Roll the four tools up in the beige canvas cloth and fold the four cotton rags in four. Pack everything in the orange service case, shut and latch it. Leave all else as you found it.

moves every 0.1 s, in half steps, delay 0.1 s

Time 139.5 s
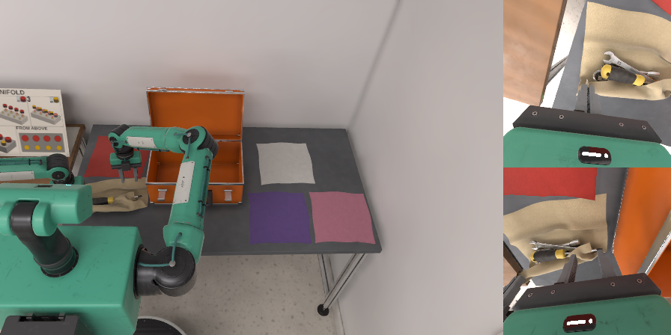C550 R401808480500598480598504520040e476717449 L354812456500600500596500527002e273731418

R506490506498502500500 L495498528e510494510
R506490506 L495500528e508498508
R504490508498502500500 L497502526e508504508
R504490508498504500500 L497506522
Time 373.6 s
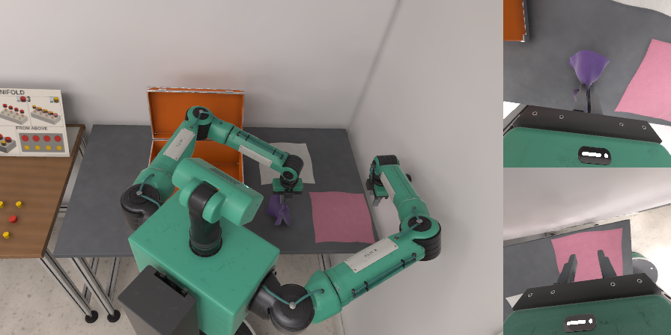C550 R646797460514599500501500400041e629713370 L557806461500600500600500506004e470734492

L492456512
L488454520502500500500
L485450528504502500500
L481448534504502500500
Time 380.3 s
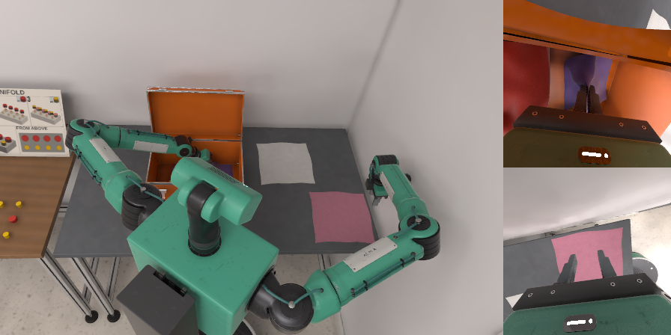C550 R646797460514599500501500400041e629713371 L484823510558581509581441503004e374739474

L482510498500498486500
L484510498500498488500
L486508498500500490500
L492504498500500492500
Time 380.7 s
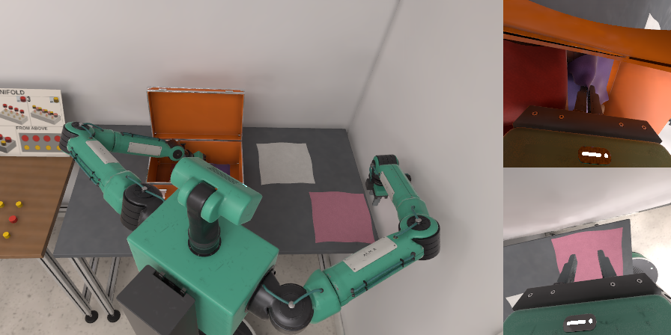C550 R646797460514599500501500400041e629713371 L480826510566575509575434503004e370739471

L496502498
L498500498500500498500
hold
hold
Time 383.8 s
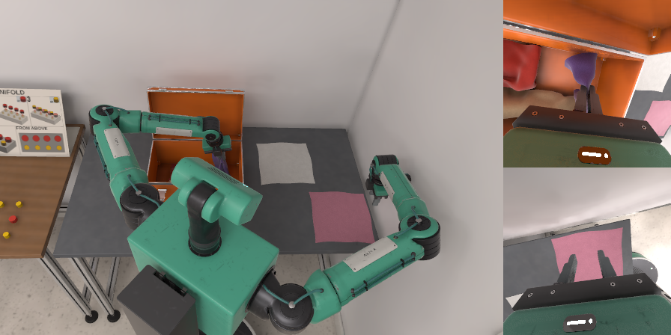C550 R646797460514599500501500400041e629713371 L495800511520596517598479503004e391732486

L530484499506500510500
L532488501506498510500
L534490501506500508500
L532492501506500506500
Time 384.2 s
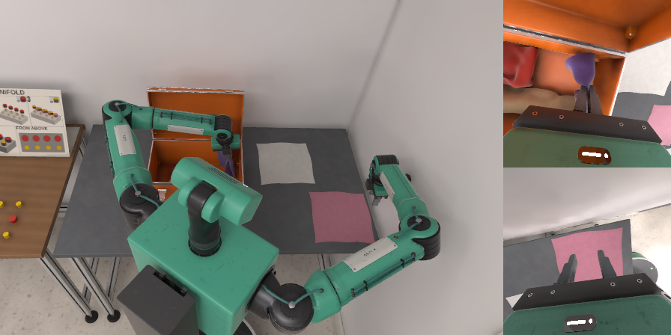C550 R646797460514599500501500400041e629713371 L502796511512597521599487503004e401731491

L524494501504500504500
L516496498502500504500
L508496498502500502500
L504498498
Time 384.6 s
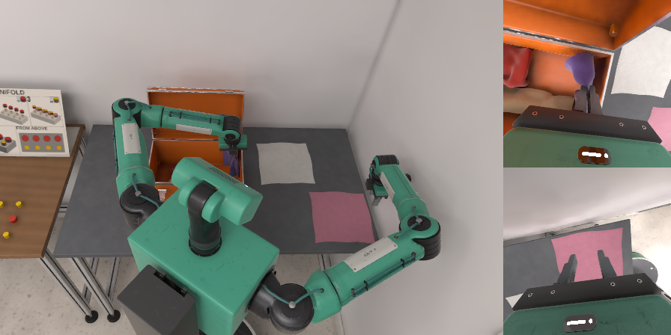C550 R646797460514599500501500400041e629713371 L507796512509597524599490503004e409730493

hold
hold
hold
hold
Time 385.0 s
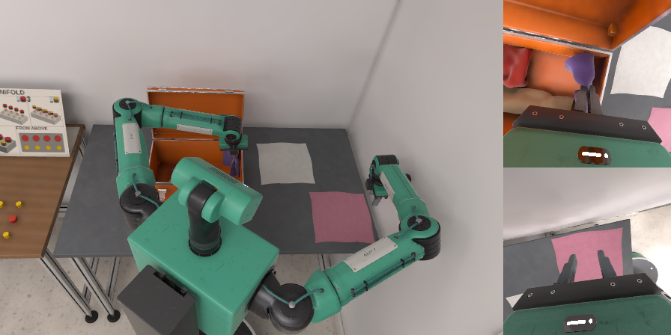C550 R646797460514599500501500400041e629713371 L507796512509597524599490503004e409730494

hold
L498498498
hold
L498498498
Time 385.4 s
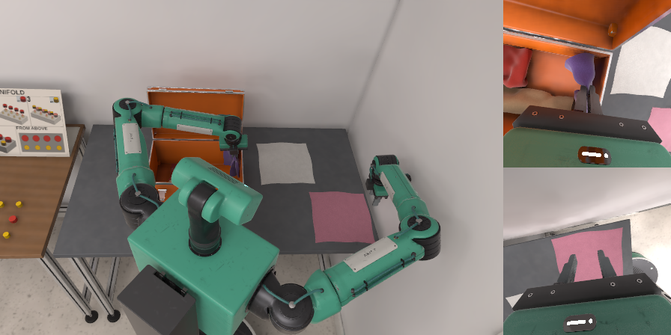C550 R646797460514599500501500400041e629713371 L507796512509597524599490503004e409730494

hold
hold
hold
hold
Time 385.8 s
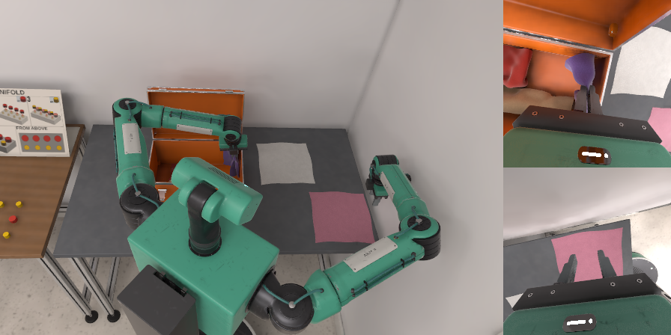C550 R646797460514599500501500400041e629713371 L507796512509597524599490503004e409730494

hold
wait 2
L494496496500500502500
L488492494
Re498506506 L478486491498500504500e492488498
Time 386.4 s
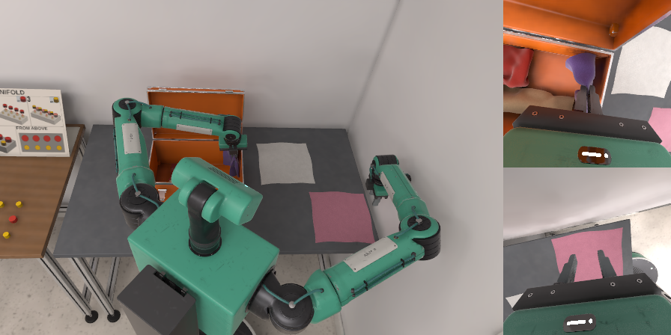C550 R646797460514599500501500400041e629713371 L506795511508597524600491503004e409730494

L468482489498500506500
L458478487498500508500
L452478485496500508500
L446480487496500508500
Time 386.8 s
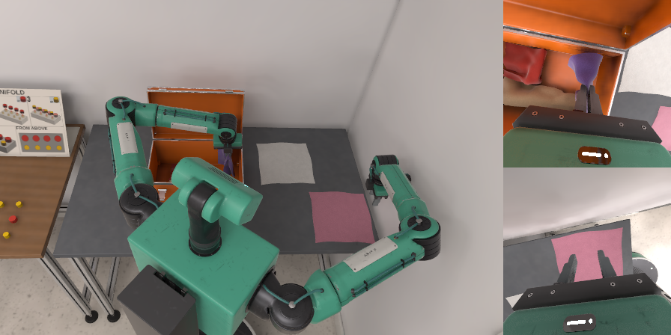C550 R646797460514599500501500400041e629713371 L499792509504597522600495503004e404728492

L442484489498500508500
L436488493500498506500
L430492494500500506500
L426494494
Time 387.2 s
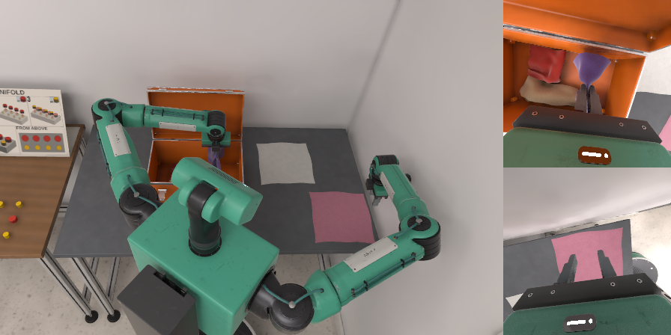C550 R646797460514599500501500400041e629713371 L485789508499598521600500503004e394727488

L426496496500500504500
L424496496500500504500
L426496496500500504500
L428496496500500504500
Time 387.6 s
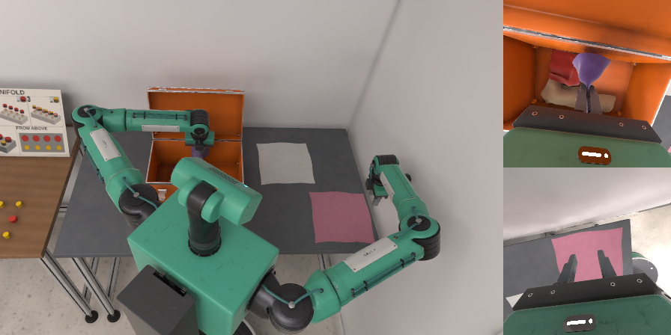C550 R646797460514599500501500400041e629713371 L468788507497598521600503503004e380728480

L432498496500500504500
L444506497500500506500
L458514497
L476524497498498504500
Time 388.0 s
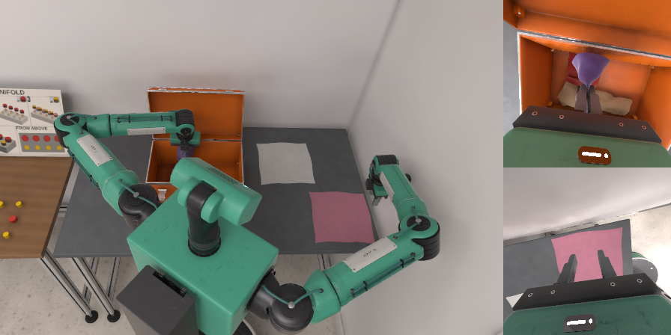C550 R646797460514599500501500400041e629713371 L455789507494598520600506503004e369729471

L490530498498498504500
L504530498500500504500
L514526496500500504500e523498525
L522520497498500504500e531496531
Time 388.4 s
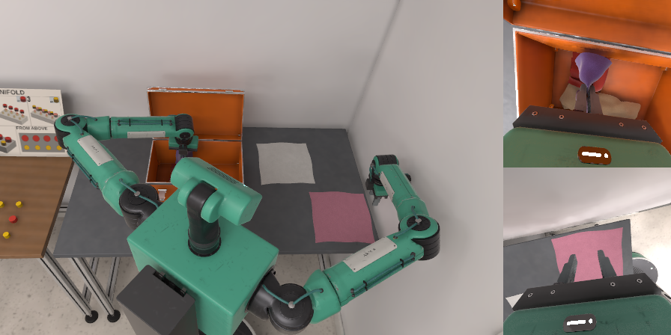C550 R646797460514599500501500400041e629713371 L454796507491598519600509503004e369730470

L530516499e535500533
L534512499500500502500e537502533
L534510497500500502500e541502531
L536512497500500502500e541500531
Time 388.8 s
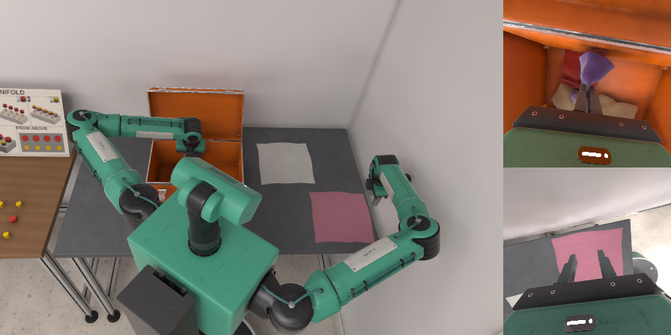C550 R646797460514599500501500400041e629713371 L460800507488598518599511503004e376730476

L536512497498500502500
L534512499
L534514499
L534516499498500500500
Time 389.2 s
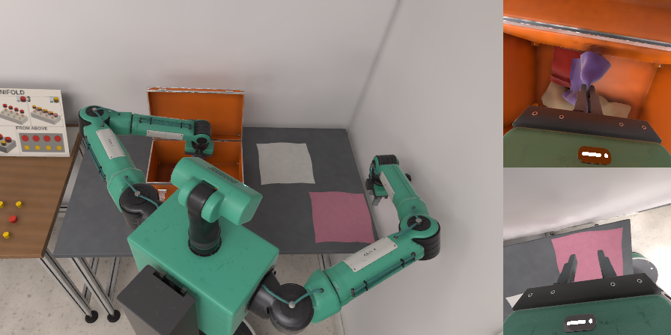C550 R646797460514599500501500400041e629713371 L468803507487598517599513503004e384730482

L532518499
L532520499498500500500
L532520499498500500500
L530520499496500500500
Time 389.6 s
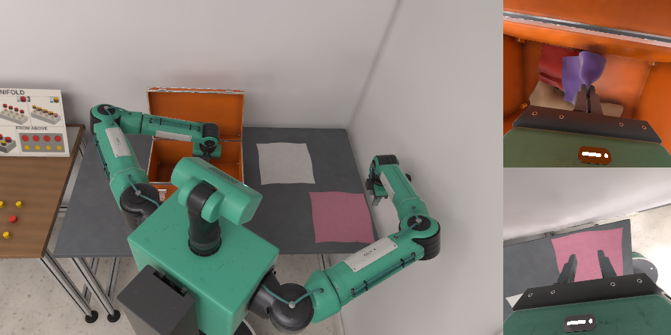C550 R646797460514599500501500400041e629713371 L475808508487598515599513503004e391732486

L528522499
L528522499498500498500
L526522501
L524522499498500500500e532506513
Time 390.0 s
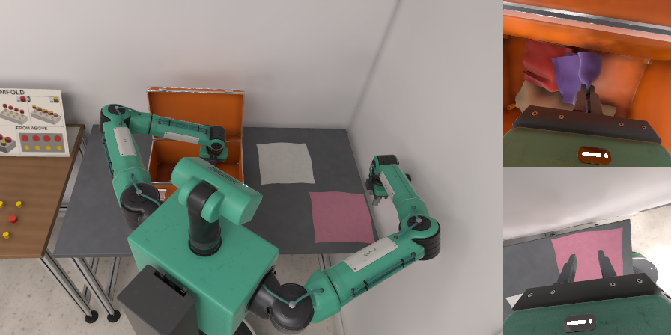C550 R646797460514599500501500400041e629713371 L482813508487598513599512503004e398734490

L524522499498498498500e536506513
L524522499498500498500
L522520501498500498500
L522518501498500496500
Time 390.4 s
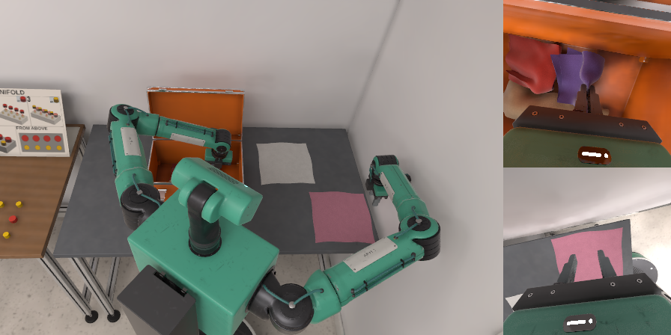C550 R646797460514599500501500400041e629713371 L487819508488599511599512503004e404736492

L520518498498500496500
L520518498498500496500
L520516498498500496500
L516514498498500496500
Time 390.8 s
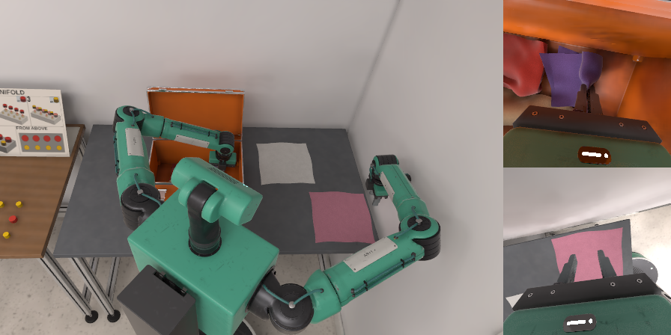C550 R646797460514599500501500400041e629713371 L492823509491599509600509503004e408738493

L512512498500500496500
L508506498
L506502498500500498500
L502500498
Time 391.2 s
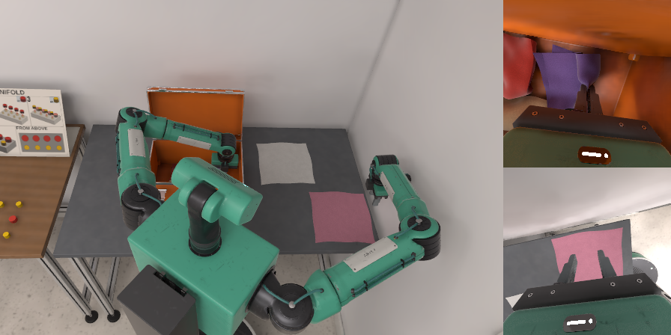C550 R646797460514599500501500400041e629713371 L495826508493599509600507503004e410740493

hold
hold
L498498498500500500510
hold
hold
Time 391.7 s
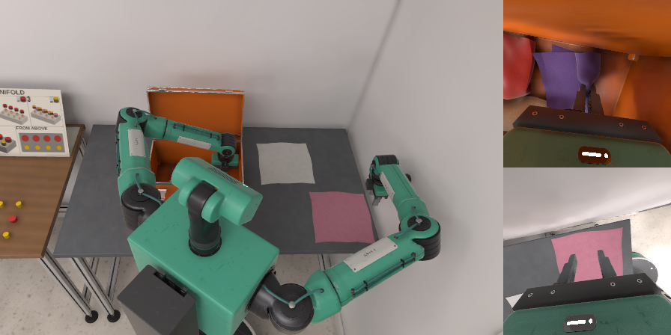C550 R646797460514599500501500400041e629713371 L495826509494599509600506503014e410740493

hold
L500498498500500500516
L498498498
L496496498500500500516
